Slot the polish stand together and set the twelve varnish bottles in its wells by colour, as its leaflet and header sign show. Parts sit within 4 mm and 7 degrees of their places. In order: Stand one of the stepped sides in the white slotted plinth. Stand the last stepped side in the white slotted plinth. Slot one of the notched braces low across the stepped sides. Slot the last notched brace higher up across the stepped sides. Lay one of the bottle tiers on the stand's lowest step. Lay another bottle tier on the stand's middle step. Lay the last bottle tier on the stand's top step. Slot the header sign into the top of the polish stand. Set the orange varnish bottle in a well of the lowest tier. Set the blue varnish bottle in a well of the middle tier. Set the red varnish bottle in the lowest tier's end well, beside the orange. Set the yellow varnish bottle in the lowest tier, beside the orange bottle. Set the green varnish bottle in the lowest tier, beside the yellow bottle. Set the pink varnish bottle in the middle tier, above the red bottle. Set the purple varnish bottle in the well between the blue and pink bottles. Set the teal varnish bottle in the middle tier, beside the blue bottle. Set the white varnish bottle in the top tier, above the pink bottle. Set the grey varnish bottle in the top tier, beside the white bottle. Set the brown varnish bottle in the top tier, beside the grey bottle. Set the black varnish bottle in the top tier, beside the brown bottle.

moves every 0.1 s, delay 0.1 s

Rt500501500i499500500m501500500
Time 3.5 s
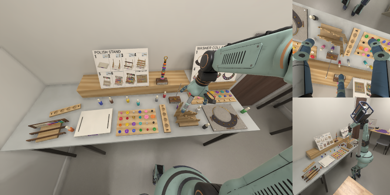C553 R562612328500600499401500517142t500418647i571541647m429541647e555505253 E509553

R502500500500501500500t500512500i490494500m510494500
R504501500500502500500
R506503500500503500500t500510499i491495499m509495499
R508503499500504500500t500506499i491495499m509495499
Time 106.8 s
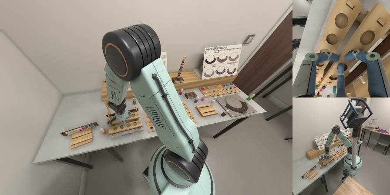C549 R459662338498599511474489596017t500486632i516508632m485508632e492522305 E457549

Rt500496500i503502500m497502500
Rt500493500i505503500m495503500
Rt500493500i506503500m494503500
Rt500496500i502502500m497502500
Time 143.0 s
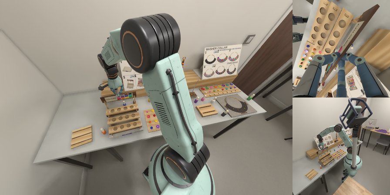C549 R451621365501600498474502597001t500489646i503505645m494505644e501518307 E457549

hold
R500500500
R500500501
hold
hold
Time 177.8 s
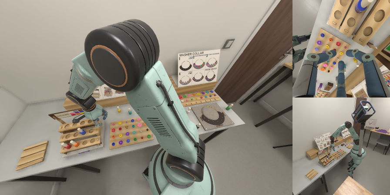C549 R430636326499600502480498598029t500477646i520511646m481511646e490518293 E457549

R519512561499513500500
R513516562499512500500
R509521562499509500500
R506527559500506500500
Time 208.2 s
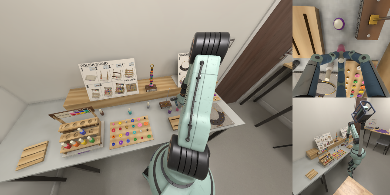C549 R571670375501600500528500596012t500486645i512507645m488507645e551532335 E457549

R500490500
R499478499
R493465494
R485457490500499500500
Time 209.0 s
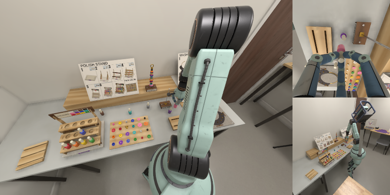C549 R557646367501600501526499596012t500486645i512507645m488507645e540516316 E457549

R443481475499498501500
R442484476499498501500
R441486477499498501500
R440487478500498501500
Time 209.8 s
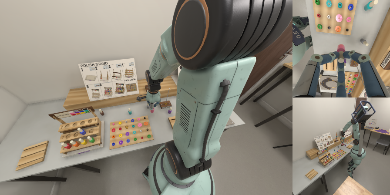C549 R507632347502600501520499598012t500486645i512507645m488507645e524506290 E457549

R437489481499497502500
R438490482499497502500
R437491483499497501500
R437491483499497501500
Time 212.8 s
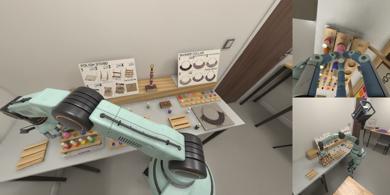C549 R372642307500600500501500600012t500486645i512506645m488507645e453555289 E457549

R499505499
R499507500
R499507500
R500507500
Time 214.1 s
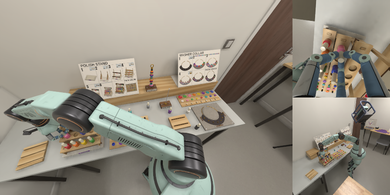C549 R371647307500600500501500600015t500484646i513507645m487507645e452557289 E457549

hold
hold
hold
R500491500t500498500i503502500m498501500
R501483500
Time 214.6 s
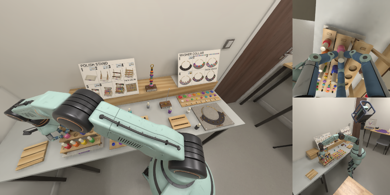C549 R371647307500600500501500600018t500482646i514508645m485508645e452557289 E457549

R503482501t500498500m498501500
R508486502t500498501i502502501m498502501
R520489504t500498501i502502501m497502501
R533488507t500498501i502501501
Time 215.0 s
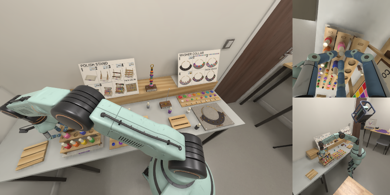C549 R373640307500600500501500600023t500480646i517510645m483509645e455553289 E457549

R547488510i502501501
R556490513t500499500
R559493515
R561495516
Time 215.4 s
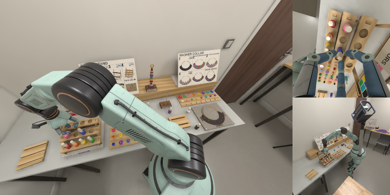C549 R391636311500600500501500600028t500478647i519511646m481511646e468535291 E457549

R561498516
R561500517
R561502518
R561503519
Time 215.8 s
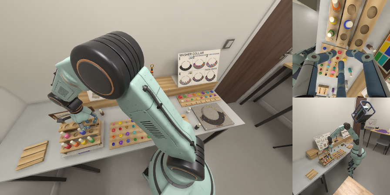C549 R418634318499600500501500600028t500478647i519511647m481511646e485521292 E457549

R560504519
R560505519
R560507520
R560508520
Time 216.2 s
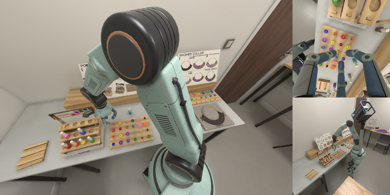C549 R444636326499600500501500600028t500478647i519511647m481511646e500514293 E457549

R560509521501501499500
R559509521
R558509521
R558510522
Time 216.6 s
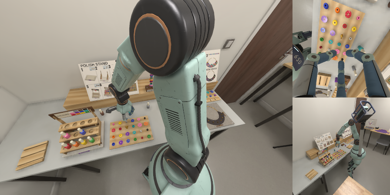C549 R470640335499600500502500600028t500478647i519511647m481511646e510510294 E457549

R559511523
R558512523
R558513524
R558513525
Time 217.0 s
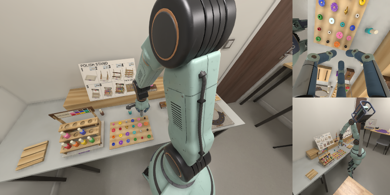C549 R496644344499600500502500600028t500478647i519511647m481511646e517510298 E457549

R558513525
R558513525
R557513526500500498500
R557513527
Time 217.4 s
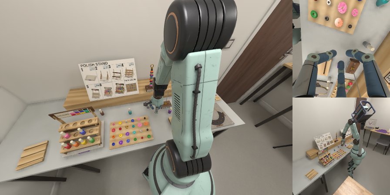C549 R520650354499600500502500600028t500478647i519511647m481511646e524512308 E457549

R555514526
R551513525
R542511521
R530509515
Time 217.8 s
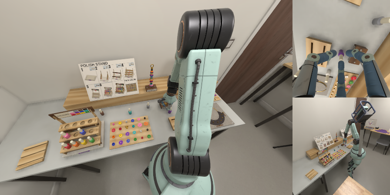C549 R544655364499600499502501600029t500478647i519511647m481511646e534518320 E457549

R516509509
R506510505
hold
R501502501
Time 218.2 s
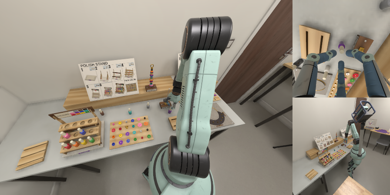C549 R552659369500600499502501600029t500478647i519511647m481511646e539522325 E457549

hold
hold
hold
R500506500
R500512501t500501500
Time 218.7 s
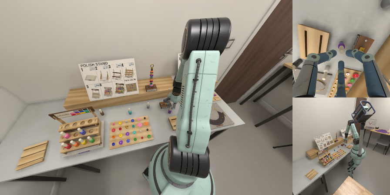C549 R552660369500600500502500600029t500478647i519511647m481511646e539522325 E457549

R500517501t500504499i495497498m504498499
R500520501t500504500i496498500m503498500
R500517500t500504500m503498500
R500512500t500501500i499499500m502499500
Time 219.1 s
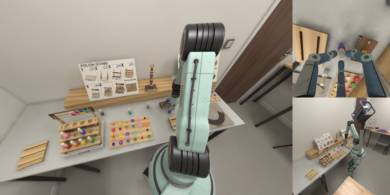C549 R552667369500600500502500600022t500481646i516509646m483510646e540526330 E457549

R500506500t500505498i494496497m507496497
Rt500501499i498499499m501500499
Rt500504499i495497498m504498498
Rt500506497i492495496m507496496
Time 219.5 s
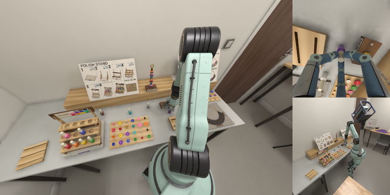C549 R552670369500600500502500600015t500484645i513507645m487507645e540529333 E457549

R500500500t500506498m507496497
Rm507496497
hold
hold
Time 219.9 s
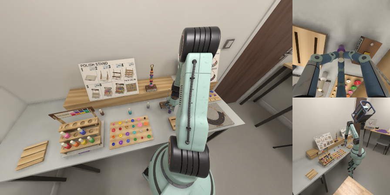C549 R552670369500600500502500600012t500485645i512507645m488507644e540529333 E457549

Rt500504498i495497498m504498498
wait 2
R499490499
R496480497
R485471491500499500500
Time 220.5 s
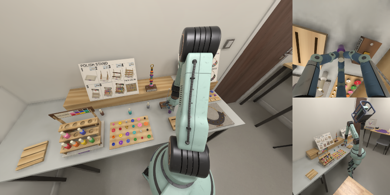C549 R552668369500600500502500600012t500485645i512507645m488507645e540527331 E457549

R472467484500498500500
R460470479500498500500
R450475476500497500500t500505498i493496496m506496497
R445479476500497500500t500506497i491495495m508496496
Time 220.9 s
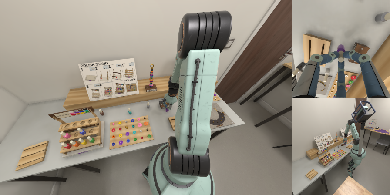C549 R541655363500600500500500600012t500485645i512507645m488507645e533518319 E457549

R443482476499497501500t500507497m508495496
R442484477499496501500
R441485478499496501500m508496496
R440485479499496501500
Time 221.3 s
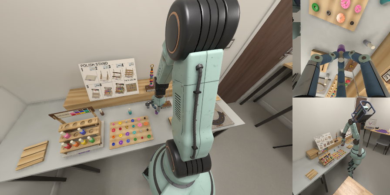C549 R517647353501600501495499600012t500486645i512507645m488507645e523511305 E457549

R440485479499496501500
R441485481499495501500
R440486482499495502500
R439486482499496502500
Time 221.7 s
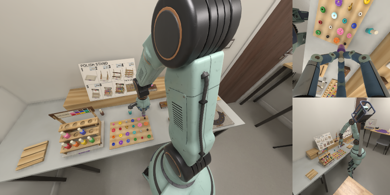C549 R492641344502600501489500599012t500486645i512507645m488507645e517509296 E457549

R438485482500496501500
R439485483500496501500
R439485484499496501500
R439486484499497501500
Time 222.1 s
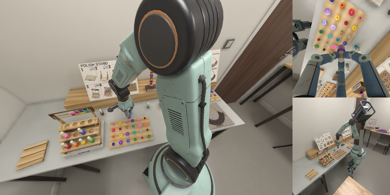C549 R466634336501600501482499598012t500486645i512507645m488507645e510510293 E457549

R439486484499497501500
R438485484499497501500
R439485485499497501500
R439486484
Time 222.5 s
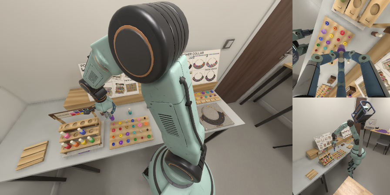C549 R439628329501600501478500598012t500486645i512507645m488507645e500513293 E457549

R440487484500498501500
R439488483
R440490482
R440495480
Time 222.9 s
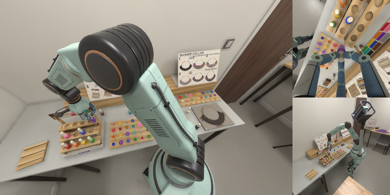C549 R413622322501600501475500597012t500486645i512507645m488507645e486521292 E457549

R443501480
R452513480
R463526482
R477537488
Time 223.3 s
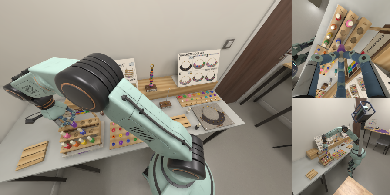C549 R389623314501600501475500597012t500486645i512507645m488507645e469534291 E457549

R489542493
R497535497
R500523499
R500511500
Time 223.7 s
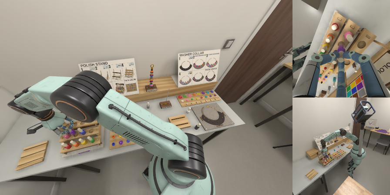C549 R383638310501600501475500597012t500486645i512507645m488507645e461543290 E457549

R500503501
hold
hold
hold
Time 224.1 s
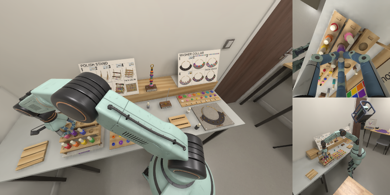C549 R383641310500600501475500597012t500486645i512507645m488507645e461544291 E457549

R500504499
R500508499
R500509500
R500508501
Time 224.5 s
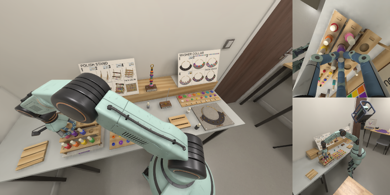C549 R383644310500600500475500597012t500486645i512507645m488507645e460545291 E457549

R500507500
R500506500
R500504500
hold
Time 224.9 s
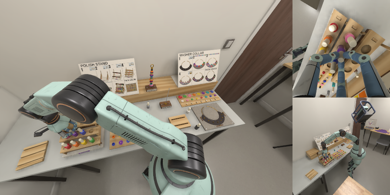C549 R383646310500600501475500597011t500486645i512507645m488507645e459546291 E457549

hold
Rt500503498i496497498m504498498
Rt500499500i499500500m501500500
Rt500498500i502501500m498501500
Rt500498500i502501500m498501500
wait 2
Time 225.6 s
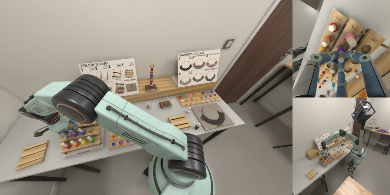C549 R383647310500600500475500597016t500484645i513508645m486508645e459546291 E457549

hold
hold
R500491500t500497500i502501500m498501500
R501483500
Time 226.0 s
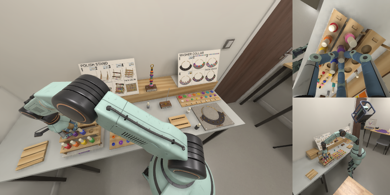C549 R383647310500600500475500597017t500483645i514508645m486508645e459546291 E457549

R503482500i502501500
R508486500499501500500t500498501i503502501m497501501
R519487503t500497501i503502501m497502501
R532489506500502500500m497502501
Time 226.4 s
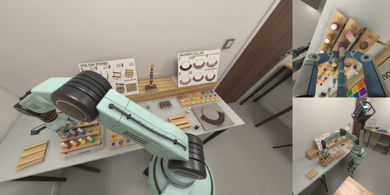C549 R384640310500600500476500597022t500480645i516510645m484509645e462542291 E457549

R545490510500503500500t500498501i502501501m498501501
R553492515500504500500
R557495521500504499500
R556499525500504499500
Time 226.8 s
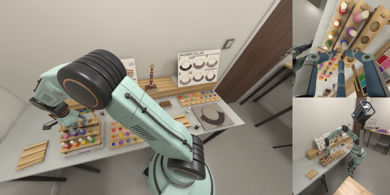C549 R402636314499600500480500598028t500477647i519511646m481511646e475529292 E457549

R554504528500505499500
R552507531500506499500
R550510534500506499500
R547513537500505499500
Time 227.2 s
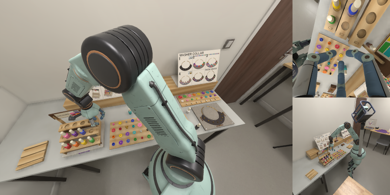C549 R426637326499600500487500599029t500477647i519511647m480511646e488520295 E457549

R545516540500505499500
R543519541501505499500
R540521542501505499500
R536523544501505499500
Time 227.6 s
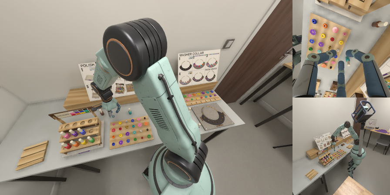C549 R446643342500600499495501600029t500477647i519511647m480511646e495519303 E457549

R532524542501504500500
R528524540501503500500
R520520533501502499500
R513516523500502499500
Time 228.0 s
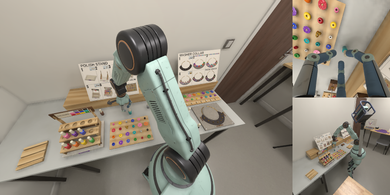C549 R460653361499600500501500600029t500477647i519511647m480511646e497525315 E457549

R507514513
R503512505501500500500
hold
hold
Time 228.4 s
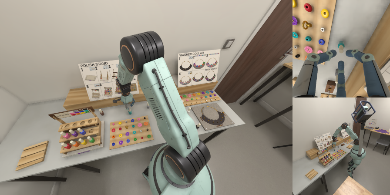C549 R464660367500600500503500600029t500477647i519511647m480511646e496530321 E457549

hold
hold
R500501500
hold
hold
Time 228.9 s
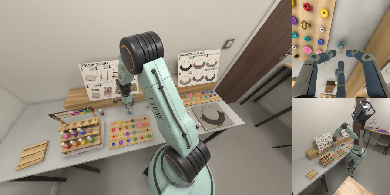C549 R464660367500600500502500600029t500477647i519511647m480511646e496530321 E457549

hold
R500506500
R500512499t500501500
R500517499t500504498i495497498m504498498
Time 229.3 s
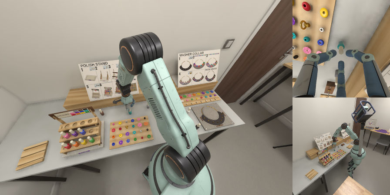C549 R464662367500600500502500600029t500477647i519511647m480511646e495530322 E457549

R500519500t500505500i496497500m504498500
R500517500
R500513500m502499501
Rt500503499i496498499m503498499
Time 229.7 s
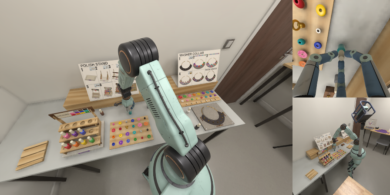C549 R464669367500600500502500600020t500482647i516509646m484509646e493535325 E457549

Rt500501500i499500500m501499500
R500500500
Rt500504501i497498501m503498501
hold
